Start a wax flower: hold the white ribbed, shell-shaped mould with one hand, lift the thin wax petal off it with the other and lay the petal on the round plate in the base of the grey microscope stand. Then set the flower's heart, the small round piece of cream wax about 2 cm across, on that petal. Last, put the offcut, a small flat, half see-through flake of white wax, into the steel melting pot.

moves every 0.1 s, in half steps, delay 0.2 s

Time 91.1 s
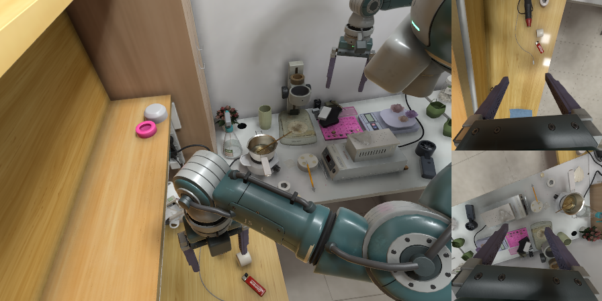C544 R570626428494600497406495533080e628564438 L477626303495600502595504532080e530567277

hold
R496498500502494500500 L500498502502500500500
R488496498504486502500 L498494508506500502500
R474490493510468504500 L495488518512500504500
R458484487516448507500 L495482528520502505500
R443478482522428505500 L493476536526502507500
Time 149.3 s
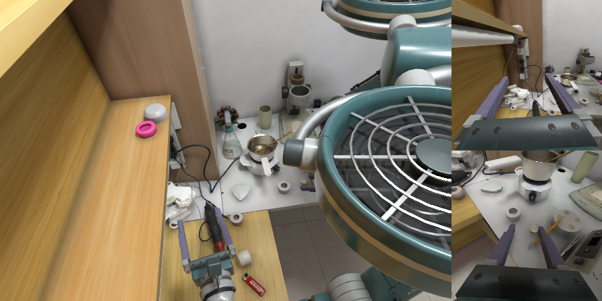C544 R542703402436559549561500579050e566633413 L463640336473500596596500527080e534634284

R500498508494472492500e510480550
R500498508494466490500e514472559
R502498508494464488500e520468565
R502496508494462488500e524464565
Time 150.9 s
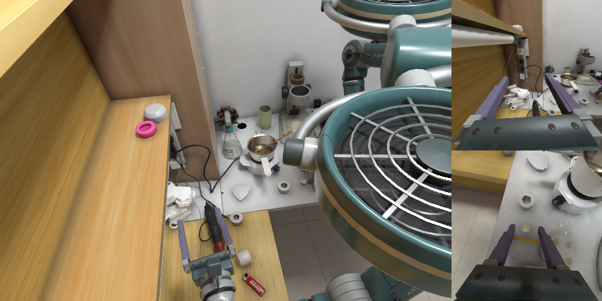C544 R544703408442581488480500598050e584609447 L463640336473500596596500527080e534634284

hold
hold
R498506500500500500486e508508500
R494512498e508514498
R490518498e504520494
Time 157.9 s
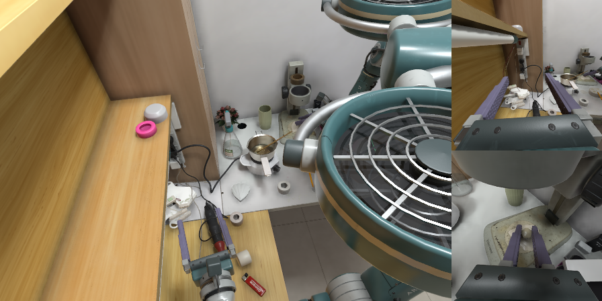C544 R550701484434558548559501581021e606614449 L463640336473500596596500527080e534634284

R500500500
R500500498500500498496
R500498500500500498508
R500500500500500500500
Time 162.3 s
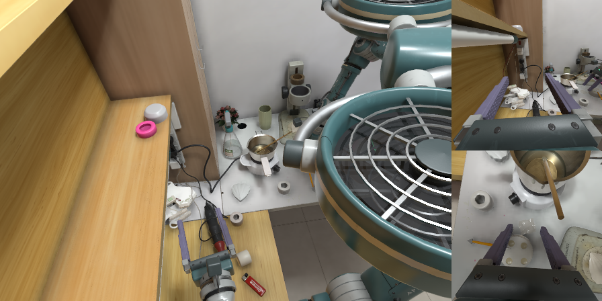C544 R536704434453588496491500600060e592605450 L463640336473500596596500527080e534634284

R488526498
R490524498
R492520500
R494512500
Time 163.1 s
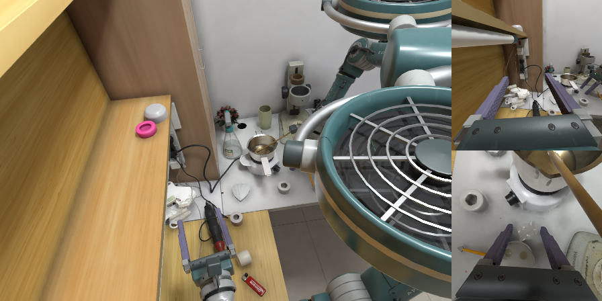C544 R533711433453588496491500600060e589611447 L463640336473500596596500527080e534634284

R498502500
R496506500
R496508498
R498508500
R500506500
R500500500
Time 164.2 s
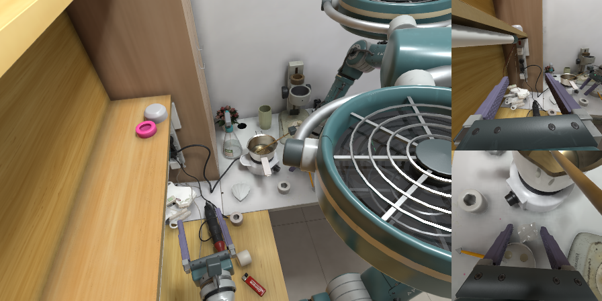C544 R532712433453588496491500600060e588612447 L463640336473500596596500527080e534634284

R500500500500500500497
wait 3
R500500502500500500497
hold
R500500502500500500497
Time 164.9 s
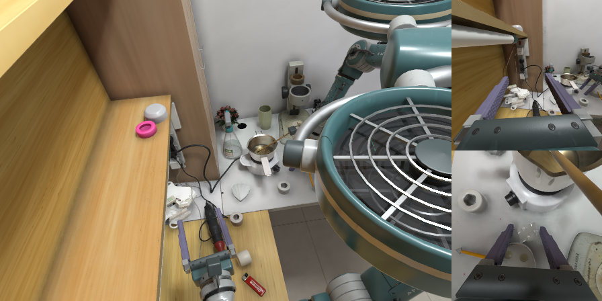C544 R532712433453588495491500600054e588612447 L463640336473500596596500527080e534634284

R500500500
R500500500500500500497
hold
R500500500500500500497
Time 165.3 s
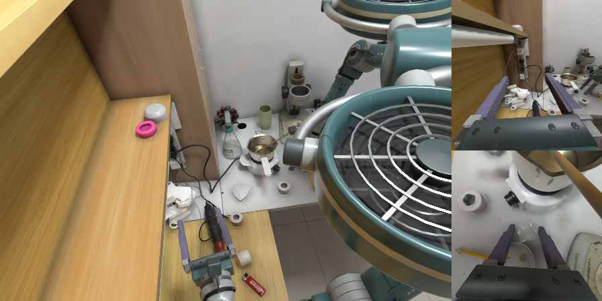C544 R532712433453588495491500600048e588612447 L463640336473500596596500527080e534634284

hold
R500500500500500500497
hold
R500500500500500500497
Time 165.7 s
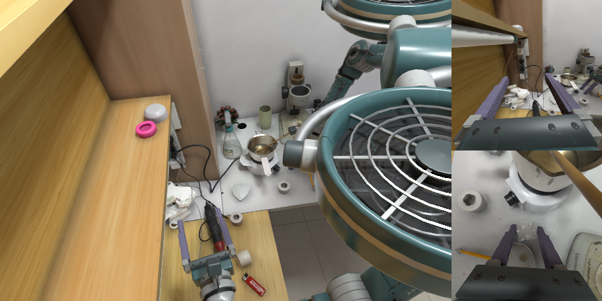C544 R532712433453588495491500600042e588612447 L463640336473500596596500527080e534634284

hold
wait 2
R502494500
R502486498
R504470492500502500500
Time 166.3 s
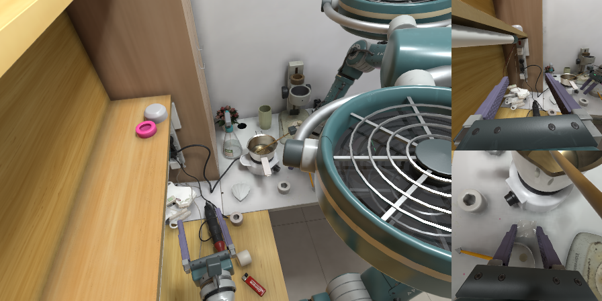C544 R533711433453588495491500600041e588611447 L463640336473500596596500527080e534634284

R507456484500504502500
R509440474500510504500
R509428466500514506500e544478515
R501416464500514508500
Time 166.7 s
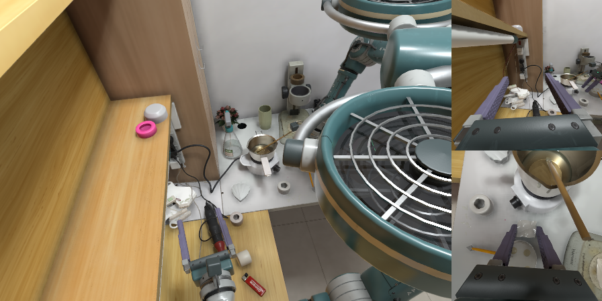C544 R534703430452588497494500600041e591606450 L463640336473500596596500527080e534634284

R495410472500514508500
R483408481500512510500
R472412493500510508500
R458430507500508506500
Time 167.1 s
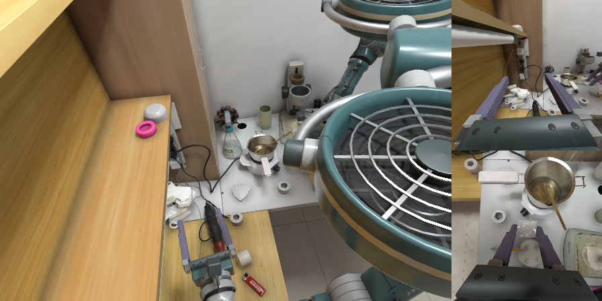C544 R533685424447585502504500600041e599601452 L463640336473500596596500527080e534634284

R443454518500506504500
R433478532500506502500
R427492538
R429500540
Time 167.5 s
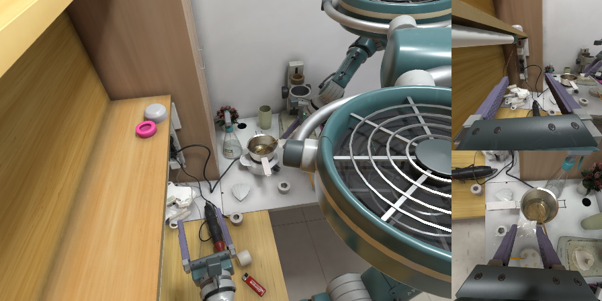C544 R523675428445583505509500600041e596597452 L463640336473500596596500527080e534634284

R435506536502502500500
R451516526
R465524515500502502500
R480532507
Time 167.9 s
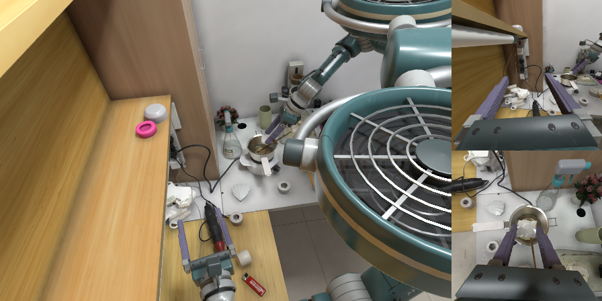C544 R509676435445583506510500599041e586597450 L463640336473500596596500527080e534634284

R486534504
R490534502
R492532502
R494524502
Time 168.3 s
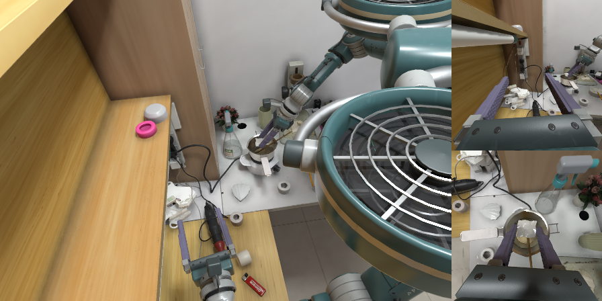C544 R506682436444583506511500599041e582600448 L463640336473500596596500527080e534634284

R494516502
R498508500
hold
hold
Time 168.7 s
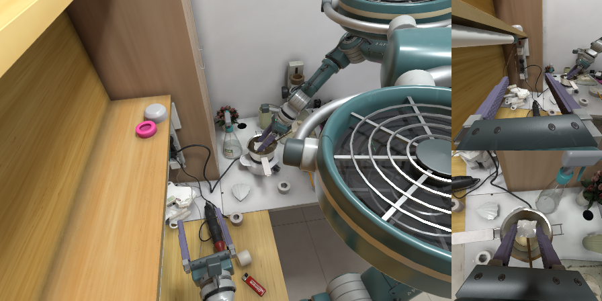C544 R505686436444583506511500599041e580603447 L463640336473500596596500527080e534634284

hold
R500500500500500498506
hold
hold
hold
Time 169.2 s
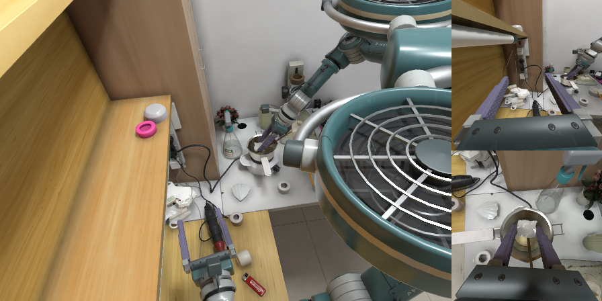C544 R505686436445583506511500599046e580603446 L463640336473500596596500527080e534634284

hold
hold
hold
hold
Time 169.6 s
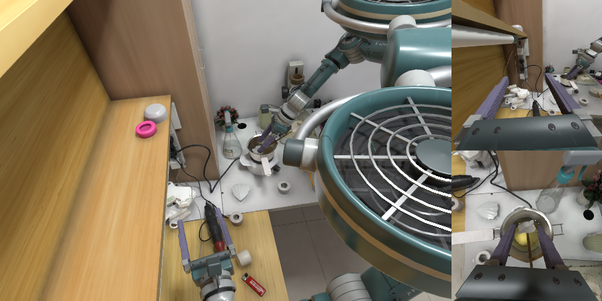C544 R505686436445583506511500599047e580603446 L463640336473500596596500527080e534634284

hold
R502494500
R504486500
R508474500
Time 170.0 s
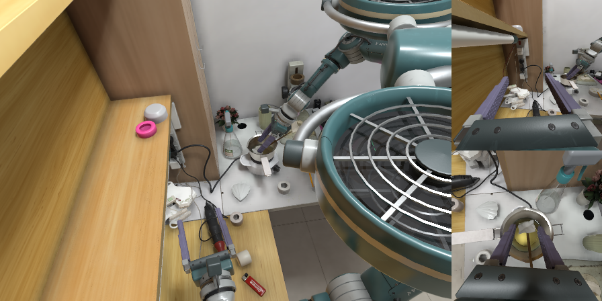C544 R505686436445583506511500599047e580602447 L463640336473500596596500527080e534634284

R514464498
R518454497
R522446497
R530436497
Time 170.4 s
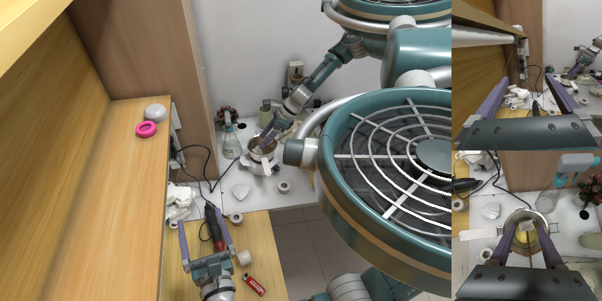C544 R508679436445583506511500599047e584598449 L463640336473500596596500527080e534634284

R538430495
R534442495500500500500
R524458497
R512478498
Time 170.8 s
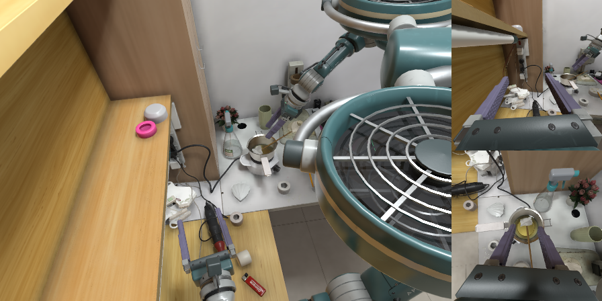C544 R514666435445583506511500599047e593593452 L463640336473500596596500527080e534634284

hold
hold
hold
hold
